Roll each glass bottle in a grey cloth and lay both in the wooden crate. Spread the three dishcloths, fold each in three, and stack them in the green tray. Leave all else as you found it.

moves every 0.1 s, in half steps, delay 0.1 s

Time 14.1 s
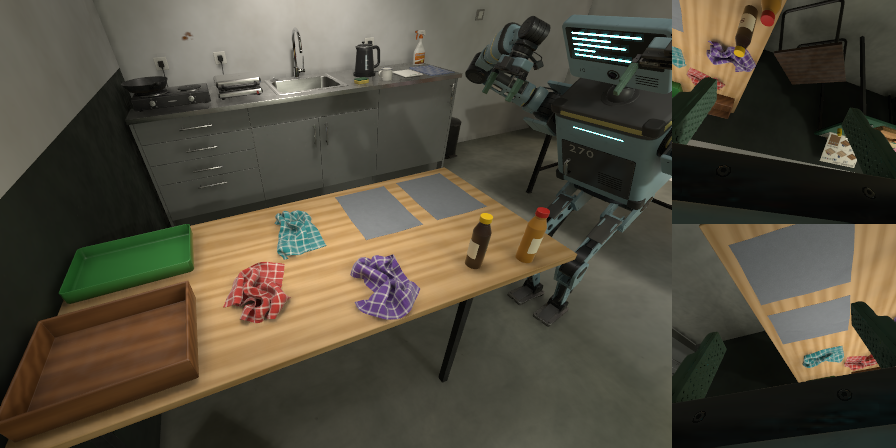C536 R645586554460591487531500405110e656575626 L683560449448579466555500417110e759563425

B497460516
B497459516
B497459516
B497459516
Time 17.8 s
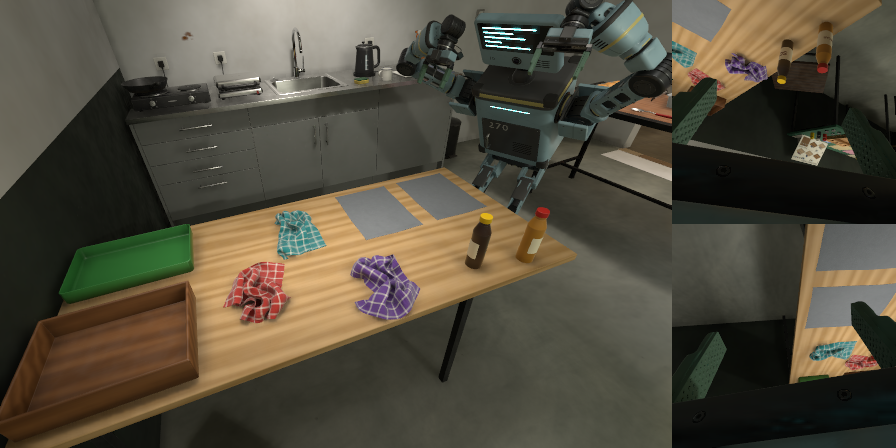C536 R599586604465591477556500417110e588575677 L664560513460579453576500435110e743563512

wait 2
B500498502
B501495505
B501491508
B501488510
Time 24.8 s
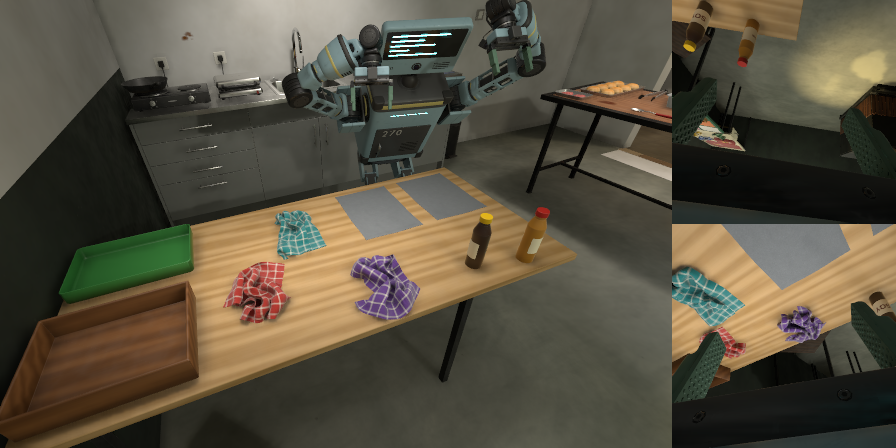C536 R532586527499591458600500499110e466575561 L644560529515579440597500525110e690563594

B504493505
B505493506
B505492506
B505491506
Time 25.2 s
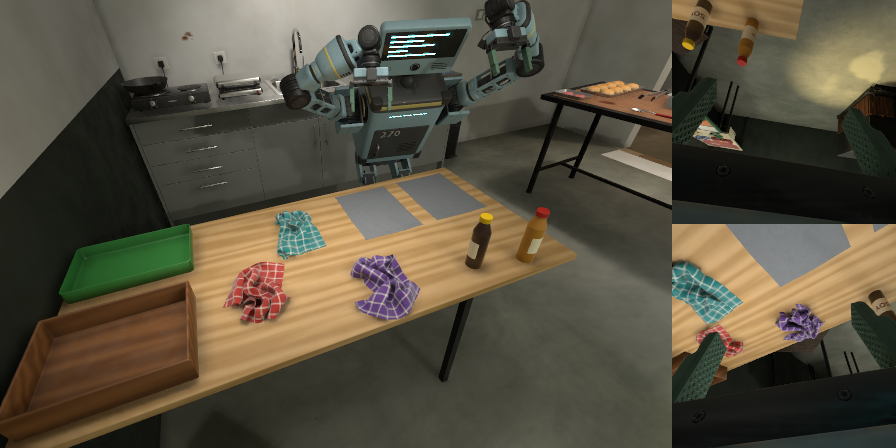C536 R531586524500591458600500501110e465575556 L643560528516579440596500527110e688563593

B506491507
B506491507
B506491507
B506491507
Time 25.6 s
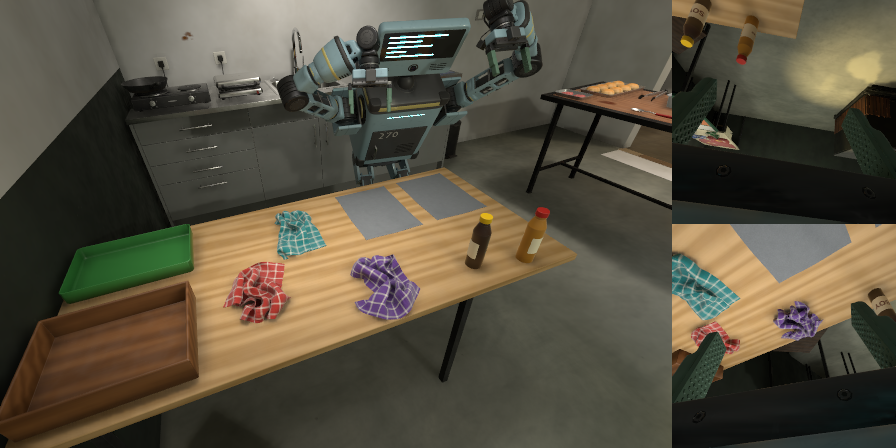C536 R530586520501591458600500502110e463575551 L642560526518579441596500529110e685563592

B505491507
B505491507
B506491506
B506491506
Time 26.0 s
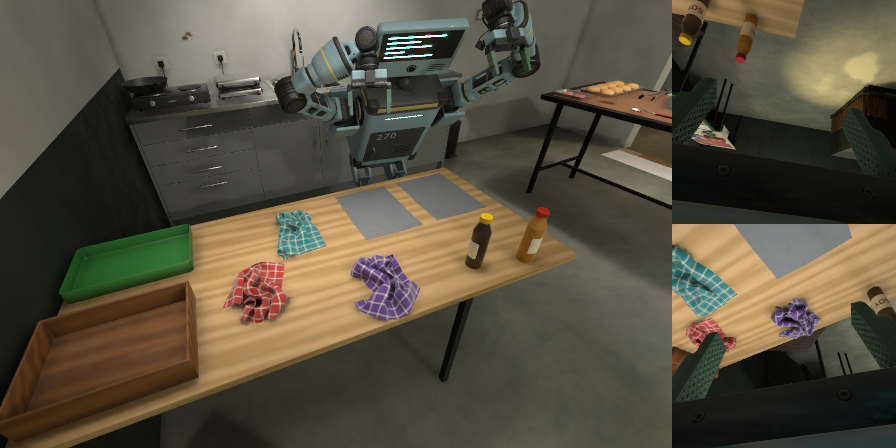C536 R529586516502591458600500505110e462575546 L641560525519579441595500531110e683563592

B505491506
B505492506
B505493506
B505493506
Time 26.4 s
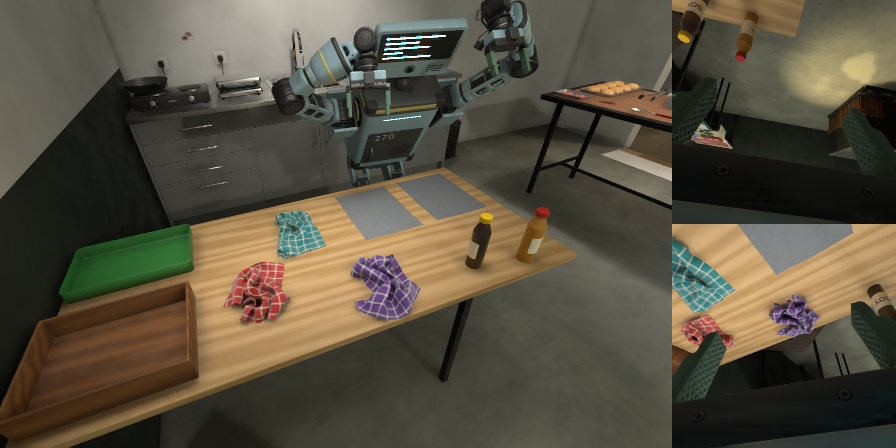C536 R528586513502591458600500506110e460575541 L640560523520579442595500532110e681563591

B504493505
B504494505
B503494504
B503495504
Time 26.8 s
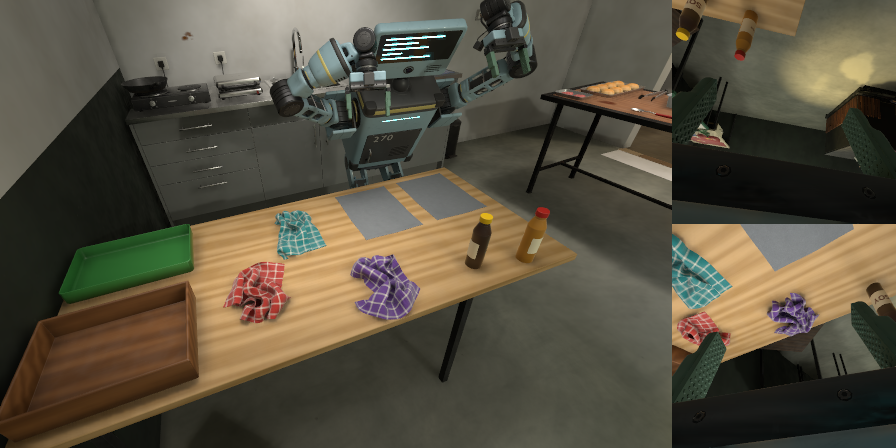C536 R528586510503591458600500508110e460575537 L639560522521579442594500534110e679563590

B502496503
B502497502
B502497502
hold
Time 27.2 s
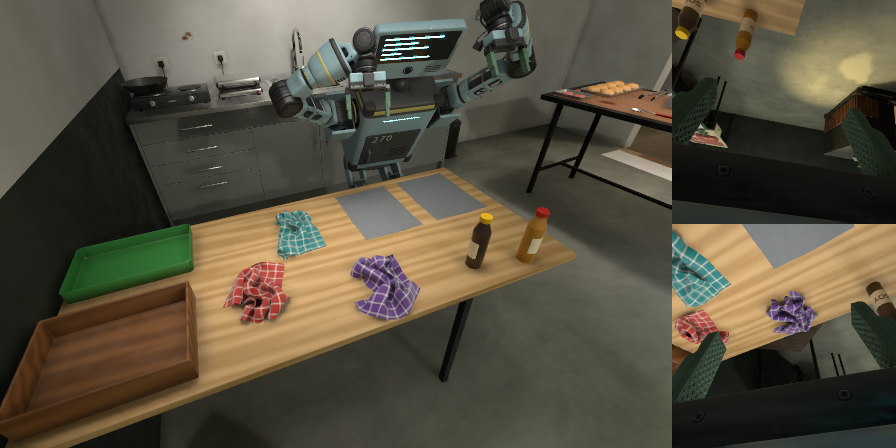C536 R528586508503591458600500509110e459575534 L639560521521579442594500534110e678563590

hold
hold
hold
hold
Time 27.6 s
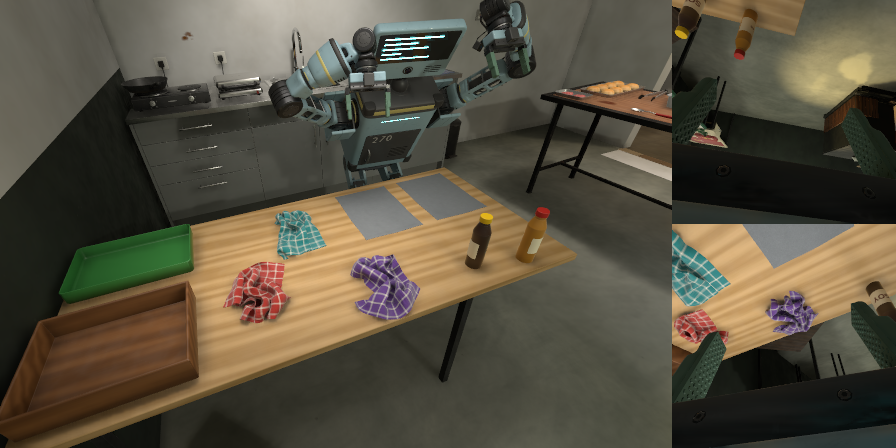C536 R528586508503591458600500509110e459575534 L639560521521579442594500535110e678563590

hold
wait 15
R519518480494496499480 L499524477496502499480
R539534458488492497500 L500550455492502498500
R547542448486492497500 L501564443492504498500
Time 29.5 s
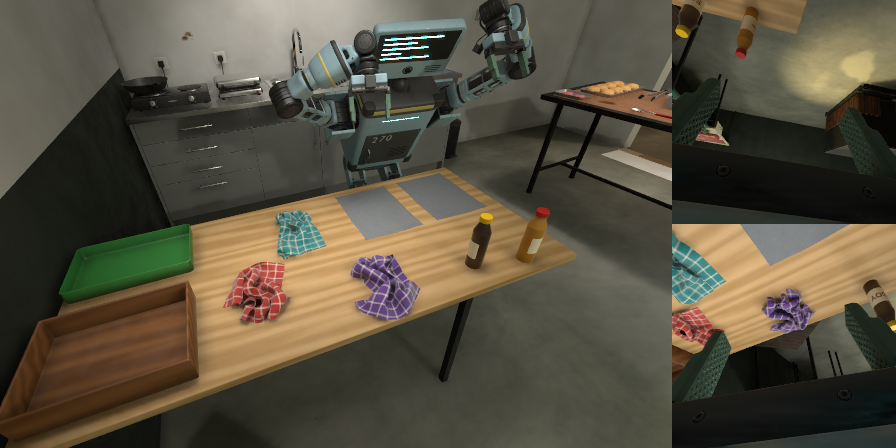C536 R530589505505590456599500511093e459576533 L639564518521577440594500534097e678564589

R547542448487492495500 L501560445490504498500
R547540451485492494500 L500558449490504498500
R546540453485490494500 L500558449490504498500
R547540451484490496500 L500560449490504498500
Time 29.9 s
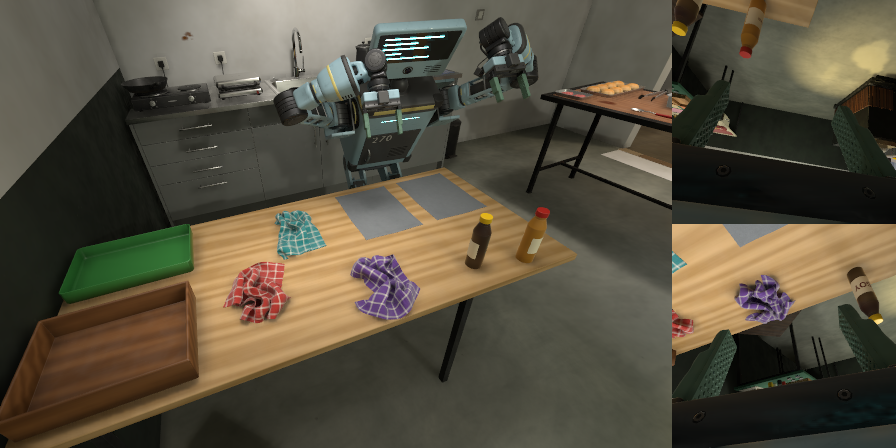C536 R541598494511584447599498517090e463581528 L639577506521573435595501531090e681572585

R547542450484492496500e514520485 L498560446490504498500
R545540451487492495500 L498558446490502498500
R545540451487492495500 L498558448490502498500
R545540451485492494500 L500558449490504498500
